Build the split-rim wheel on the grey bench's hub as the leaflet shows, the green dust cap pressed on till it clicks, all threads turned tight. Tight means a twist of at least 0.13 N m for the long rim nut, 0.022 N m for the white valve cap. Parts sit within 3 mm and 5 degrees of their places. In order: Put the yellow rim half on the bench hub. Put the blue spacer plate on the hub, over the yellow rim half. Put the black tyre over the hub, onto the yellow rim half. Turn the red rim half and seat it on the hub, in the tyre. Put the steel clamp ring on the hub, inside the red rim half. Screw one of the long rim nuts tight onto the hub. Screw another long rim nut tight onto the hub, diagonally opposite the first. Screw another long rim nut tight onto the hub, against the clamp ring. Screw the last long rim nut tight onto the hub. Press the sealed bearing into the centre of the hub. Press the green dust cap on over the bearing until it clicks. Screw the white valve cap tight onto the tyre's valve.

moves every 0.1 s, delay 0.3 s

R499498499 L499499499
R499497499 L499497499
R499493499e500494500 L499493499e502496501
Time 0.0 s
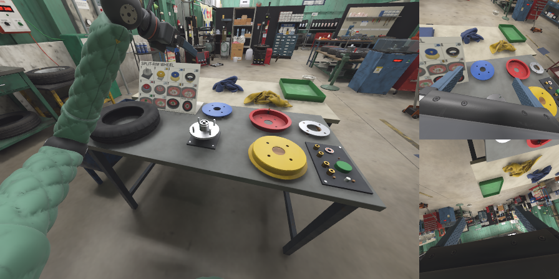C539 R676511367511552585401494516110e690585251 L476519404553551568577503437110e369586341

R499487498e500488500 L499487498e502490501
R499480498e500482500 L498481498e502484500
R498476498e500477499 L498477498e503481501
R499472499e501472499 L499472499e503476502
R499470499e502470499 L499470499e504474503
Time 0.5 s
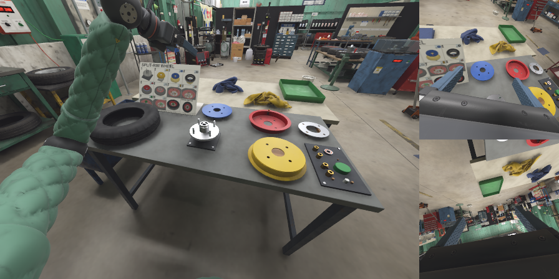C539 R676511367511552585401494516110e690586251 L476519404553551567577503437110e369586341

R499473499e501473500 L499473499e503477502
R498472499e501473500 L499473499e503477502
R498476498e500478500 L499477498e502480501
R499476498e500477499 L499477498e502480501
R499476498e500477499 L499477499e502481501
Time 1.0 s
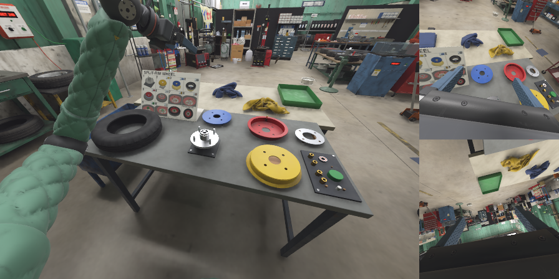C539 R676510367511552584401494516110e691584251 L476517404553551567577503437110e370586341

R499476499e500477500 L499477499e503480501
R499476499e500477500 L498477499e502480501
R499476499e500477500 L498477499e502480501
R498476498e500477499 L499476498e503480501
R498474498e500475499 L499474498e503478502
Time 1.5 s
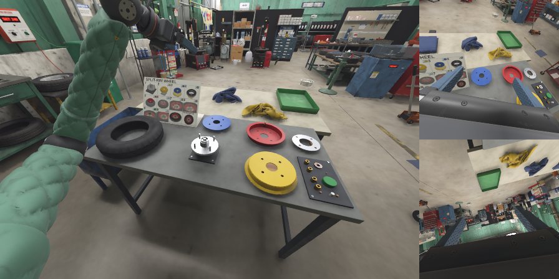C539 R676510367511552585401494516110e691585251 L476517404553551567577503437110e370586341

R499476498e500477499 L499476498e502480501
R499476499e500476500 L499476499e502480501
R499475499e500475500 L499476499e503479501
R499474498e500475499 L499475499e503478501
R499477498e500478499 L498478498e502480500
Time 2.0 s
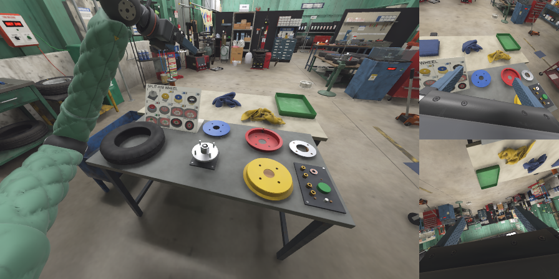C539 R676510366511552585401494516110e691585251 L476517404553551567577503437110e370586341

R498480499e499481500 L498480498e501482499
R498487499 L498487498e503489500
R499493498 L499493499e503496501
hold
R499497499
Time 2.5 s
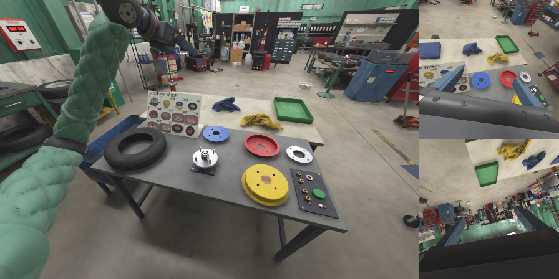C539 R676512366511552585401494516110e690586251 L476519404553551567577503437110e369587341

hold
hold
hold
B502505496
B505516487
B510530476
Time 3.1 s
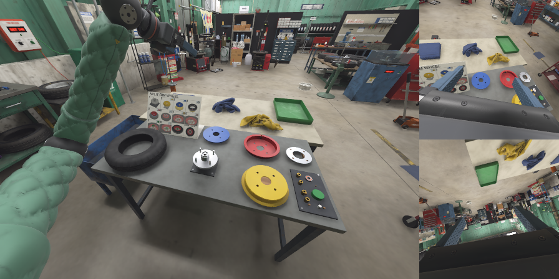C539 R676512366511552585401494516110e690586251 L476519404553551567577503437110e369586340

B515542466
B519551459
B521558454
B523561451
B522559452
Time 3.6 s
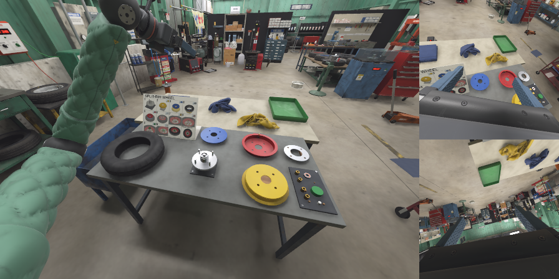C539 R674512367511552585401494516110e688585252 L475519404553551568578503437110e366586340

B521556454
B518549461
B514539468
B509526479
B504513490
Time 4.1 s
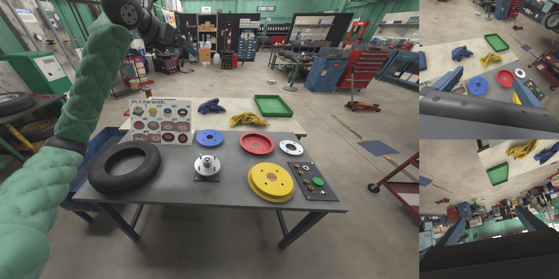C539 R676512367511552585401495516110e691586251 L477519404553551567577502437110e370586341

hold
hold
hold
hold
hold
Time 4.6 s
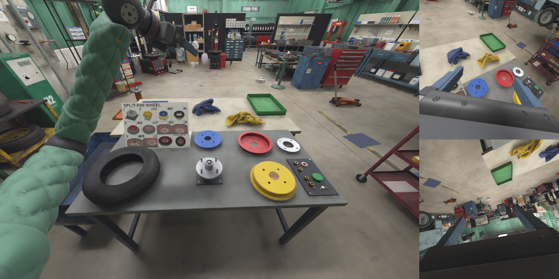C539 R677512366511552585401494516110e691586251 L477519404553551567577502437110e371586341

hold
hold
hold
L500498498
R498498499
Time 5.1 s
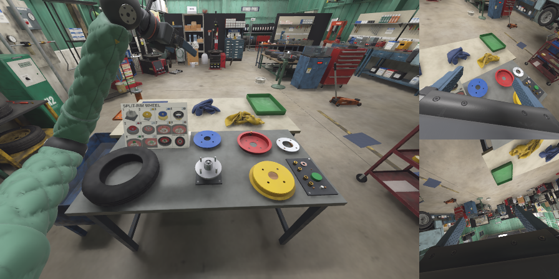C539 R675511366511552585401495516110e690585251 L476519404553551567577503437110e369586340

R495499501500499499500
R492501503499498498500
R490504506498496497500e500497504 L498499499
R487507508497495497500e500497505
R484510511497494496500e500496505
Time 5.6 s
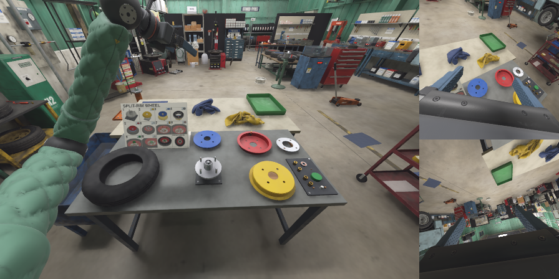C539 R675512367511552585401495516110e690585251 L476519404553551567577503437110e369586340

R481512513497493495500e501494503
R479514515496491494500e501494504
R476516516495490493500e501493506
R473518517495489492500e500492509
R471521517495488492500e500494508
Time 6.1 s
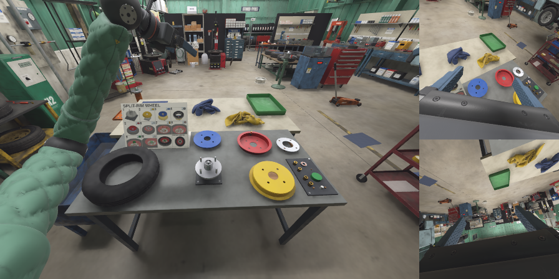C539 R669517372507556583400502507110e690584253 L476519404553551567577503437110e369586340

R469525518494487492500e501491506
R468528517494486492500e501490506
R467530515493485491500e501490507
R466534514493484491500e500490509
R467535513493484491500e501489506
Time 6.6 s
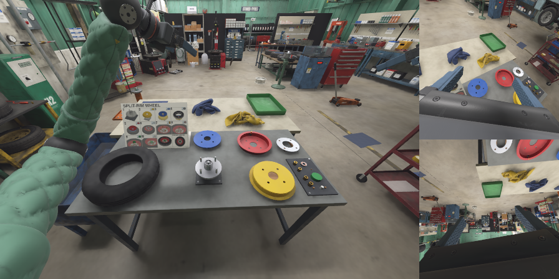C539 R656528382499563577402515486110e690581257 L476519404553551567577503437110e369586340

R467539511493484491500e500489508
R468540508493483492500e500490507
R469543505492482492500e500492508
R471543503492482492500e499494510
R472545500492483492500e499495510
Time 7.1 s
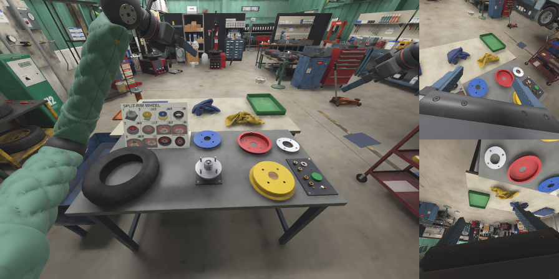C539 R639546390490574567413526458110e691577259 L476519404553551567577503437110e369586340

R473545497493483494500e498498509
R475547494492482494500e498499510
R478547492492483495500e498501509
R481547490492484495500e498502509
R483547487493484496500e498500507
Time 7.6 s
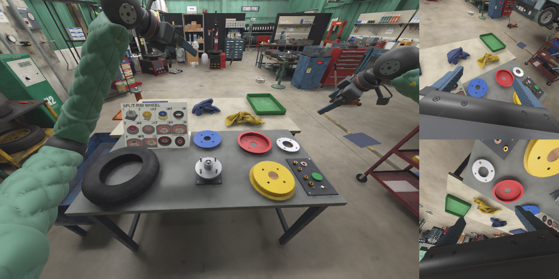C539 R625570392482584552434529430110e691570260 L476519404553551567577503437110e369586340

R485545485493484497500e499498506
R487543483493485497500e499500506
R489540482493487498500e499502505
R490540481493488499500e499500505
R492537480494488499500e499499504
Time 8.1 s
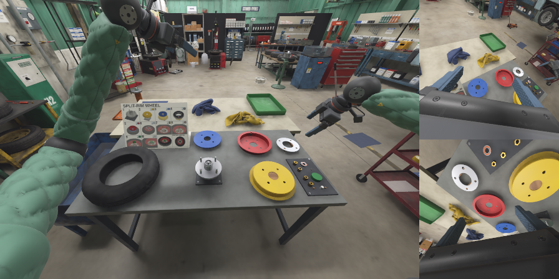C539 R615595387477591534460523411110e692566261 L476519404553551567577503437110e369586340

R494536479494488499500e499501504
R495532479494490500500e499501504
R496530479495491501500e499501503
R497526480495491501500e499501504
R497524481496492501500e499500504
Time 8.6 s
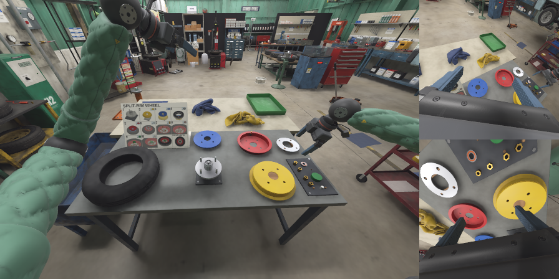C539 R611616378474595517482513403110e692564260 L476519404553551567577503437110e369586340

R498521483496493500500
R498519484497494501500
R498516486497496501500
R499512487498497501500
R499508490498497500500
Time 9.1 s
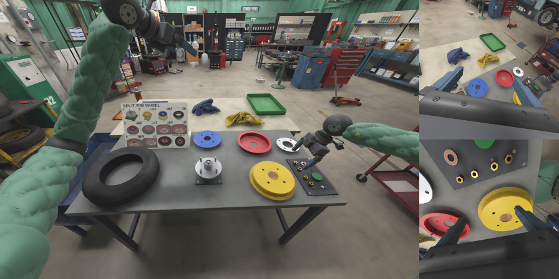C539 R610630368471595505497504400110e692562258 L476519404553551567577503437110e369586340

R500506493e499502506
R499504495499498500500e499500507
hold
hold
hold
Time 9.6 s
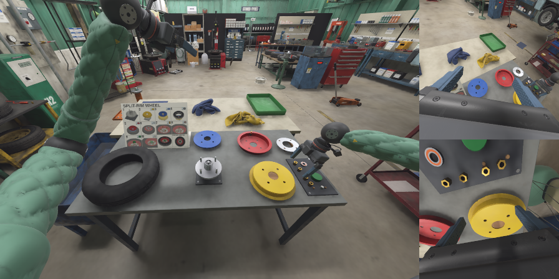C539 R610637363469595499503500400110e693562258 L476519404553551567577503437110e369586340

hold
hold
R499497499
R498496498
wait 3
L500500498
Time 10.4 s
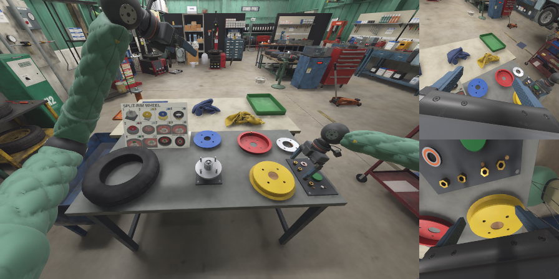C539 R609637362469595499504500400110e693561257 L476519404553551567577503437110e369586340

L502503498500501501500
L508510497500503504500e499500500
L514520496499506507500e498497500
L519530494499508509500e495496498
L523539493498510511500e497495499
L525548491497512514500e493492498
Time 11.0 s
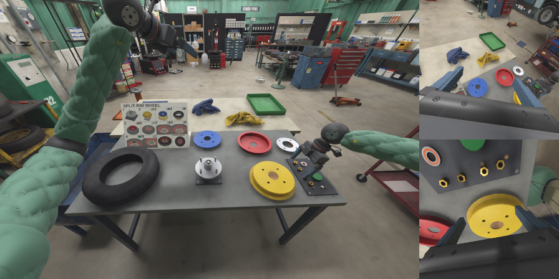C539 R609637362469595499504500400110e693561257 L478521404553552567576504435110e369586340

L524557488496514515500e492494497
L522565485495516515500e491493496
L518571483494516515500e492493496
L513576481493517516500e489492495
L507577478492517515500e490491495
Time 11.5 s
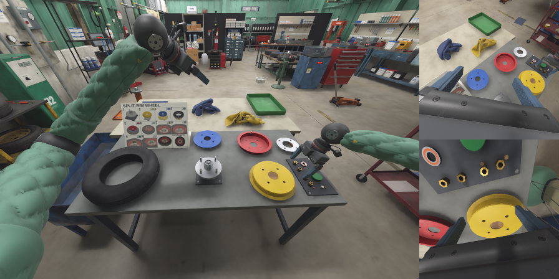C539 R609637362469595499504500400110e693561257 L490543400552566554561516422110e365582339

L500578476491516513500e490492494
L495575474491514512500e490492494
L490571474491513511500e490492494
L487564473491512509500e492491495
L485557474491511508500e492495495
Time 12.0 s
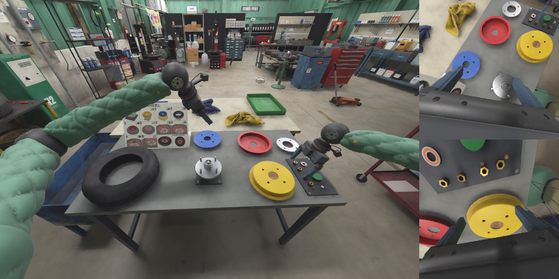C539 R609637362469595499504500400110e693561257 L496583391544584530530518406110e359577335

L485548477491509506500e496496497
L487538480493507505500e497497498
L488530484494505504500e496498498
L491518489496503502500e498499499
L495508494
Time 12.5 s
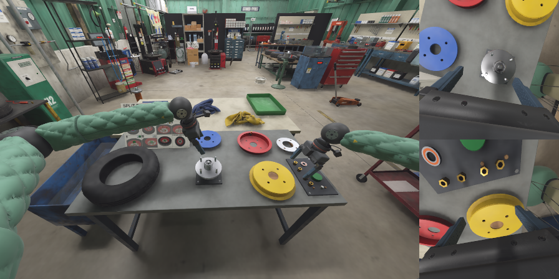C539 R609637362469595499504500400110e693561257 L490615378534594508509506401110e353573332

hold
hold
hold
L499499499
hold
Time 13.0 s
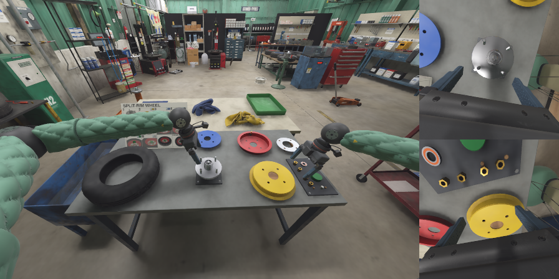C539 R609637362469595499504500400110e693561257 L487625374531595501503500400110e351571330

L498498498
hold
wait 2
L508499497
R500498499 L519499494
R501498498 L531499491
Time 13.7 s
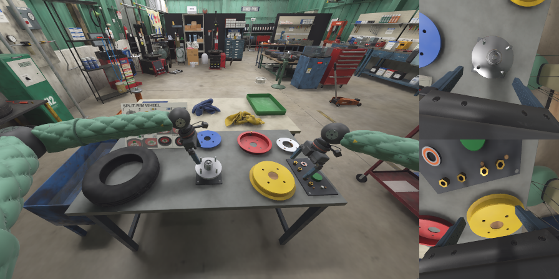C539 R609637362469595499504500400110e693561257 L487625373531595501503500400110e351571330

R502498498 L539499490
R502498498 L545500488
R501498498 L546500487e543503527
R501498497 L546501487
R501498497 L544503488
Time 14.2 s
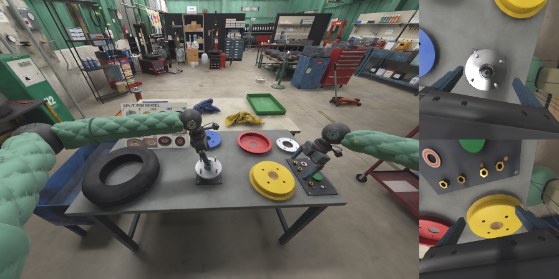C539 R610637362469595499504500400110e693561257 L501625370531595501503500400110e360573337

R501500498 L541508489
R500501498 L538511490
R500502498 L536513490
R501502498 L534514491
R501502498 L534515491500499500500e537510512
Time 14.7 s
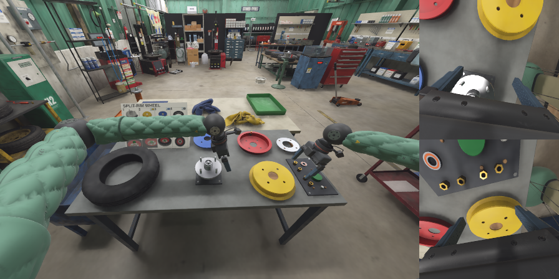C539 R611637361469595499504500400110e693561256 L523628365531595501504500400110e379575348

R501503498 L535515490
R501503498 L533514490
R500502498 L530513491
R500501498 L525510493
L518507495
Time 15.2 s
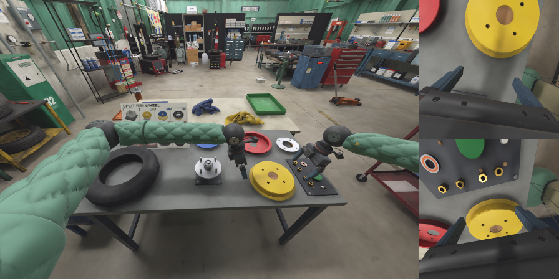C539 R611640361469595499504500400110e692561255 L541636360530595501504499400110e397580354

L509504496
R499499499
hold
hold
R497506498 L500506500
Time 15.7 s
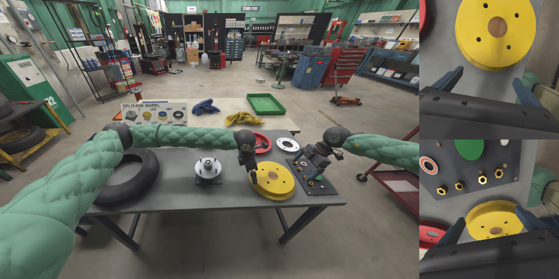C539 R612641360469595499504500400110e692561255 L551641357531595501504500400110e408584357

R495514498 L500514500
R494521498 L500521500
R495523499 L500522500
R496524499 L500524499
R497523498 L500523499
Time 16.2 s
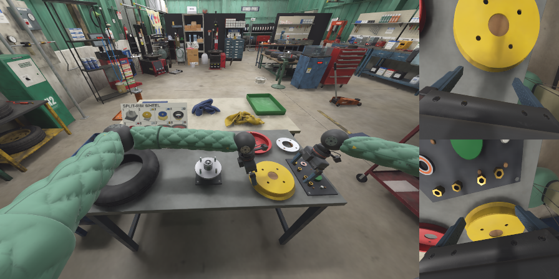C539 R611645360469595499504500400110e692562256 L551645358530595501504500400110e408586356

R497519499 L501520499
R496517499 L502517499
R494511499 L504511499
R493504499 L506504500
R493499499 L506499499
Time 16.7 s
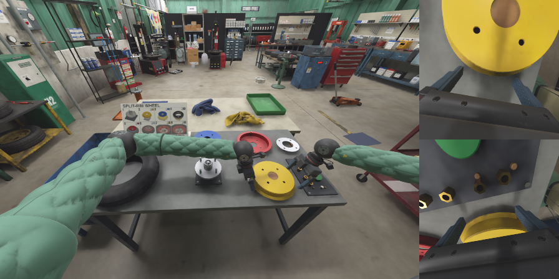C539 R609657360469595499504500400110e691565259 L552657358531595501504500400110e409593355

R494498499 L505498499
R495497499 L504497499
R494496499500500501500 L504496499
R494491499 L503491499
R494487498 L503487499
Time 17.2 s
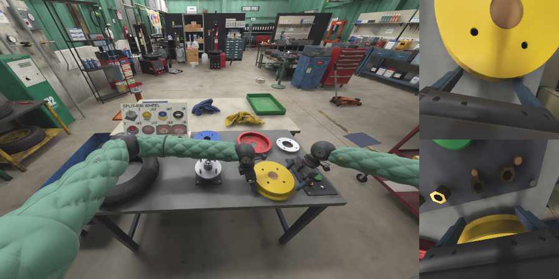C539 R607660360470595499504500400110e691567261 L554659358530595501504500400110e412595355

R494485498 L503485499
R494487498 L503486498
R494491499 L503490499
hold
R495497499 L504497499
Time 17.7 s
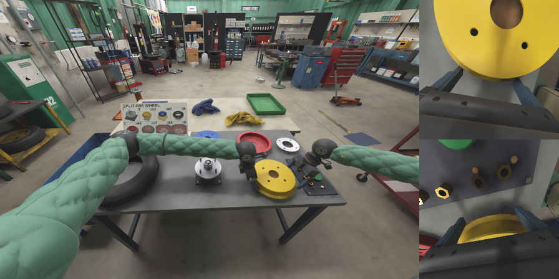C539 R607656360470595499503500400110e691566260 L554656358529596501504500400110e412593355

hold
hold
R493496498 L502495498
R489489499 L498489499
R482481500 L491481501e493491501
R473474502 L482473502e483487500
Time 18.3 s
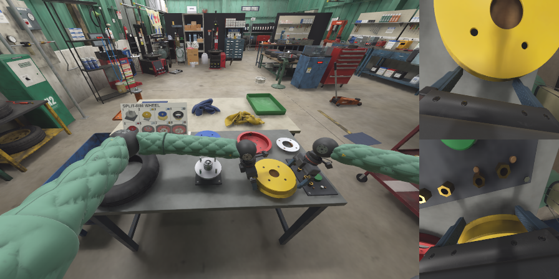C539 R607655360470595499504500400110e691565260 L554655358529596501504500400110e412592355

R464471503 L473470503e475485498
R456471505 L465471504
R451473506500499502500 L460473505
R449476506 L458476505
R449479505e486512539 L458479505
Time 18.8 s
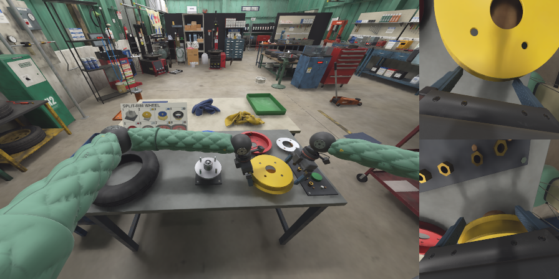C539 R599646361470595499503500400110e690566263 L546646359529596501504500400110e404586355

R447482506 L455482505
R447485506 L455485505
R446489506 L454489505e458494480
R446492506 L455493505e460494479
R444495506 L453496505
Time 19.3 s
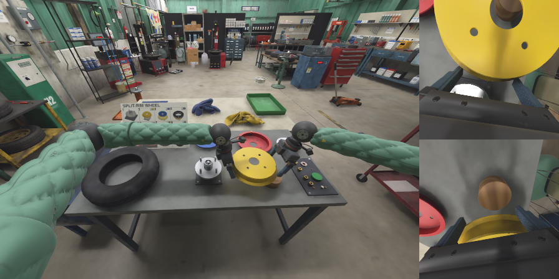C539 R577636364470595498504499400110e685571279 L524636362530596501504500400110e382579349

R445496506 L453497505
R444497506 L453497505
R444498506e466515546 L453498505
R446502506 L455502504500499498500
R450506506 L459506504e472500474
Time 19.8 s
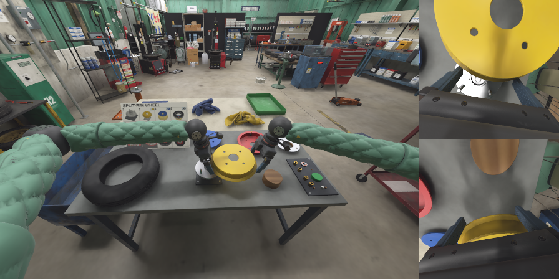C539 R553634368470595498504499400110e675579300 L500634366530596501504500400110e361576336

R458512504 L467513503
R468516503 L476517502500500499500
R479517501 L487518500
R487513500 L495513500
R492507499501500501500 L501506499
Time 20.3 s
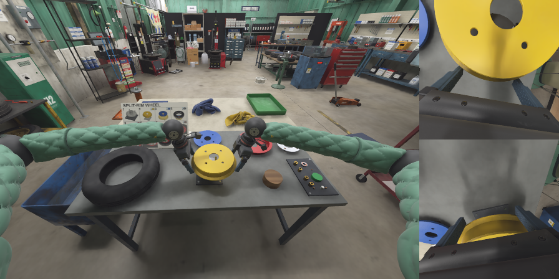C539 R530637371470595498504499400110e661586318 L477637369530595502505500400110e344575322

L503500498
hold
hold
R496497499
R496498499 L505498499
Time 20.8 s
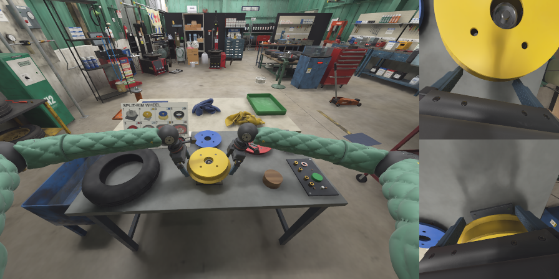C539 R525644372470595498504499400110e657590321 L472644370530596502505500400110e341577318

R496500498 L505499498
R496502498 L505501498
R496506498 L505505498
R496509498 L504510498
R496512498 L504513498
R495513499 L504514499
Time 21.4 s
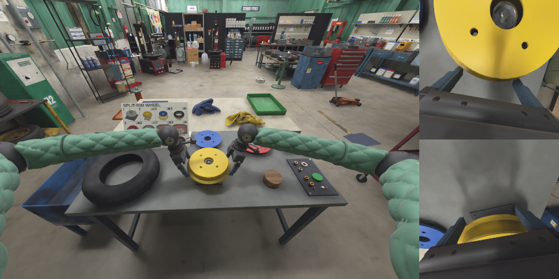C539 R526645372470595498504500400110e657591321 L473645369529596502505500400110e341578318

R495513499 L504513499
R495513499 L504512499
R496511498 L504511498
R496508498 L504508498
R496504498 L504503498
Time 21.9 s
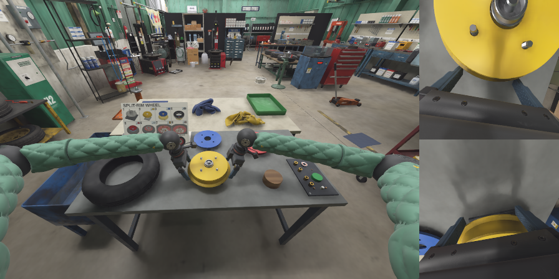C539 R526652372470595498504499400110e656594320 L473652370530596502505500400110e342581318

L504499499
R496498499
hold
hold
R499498499 L501499499
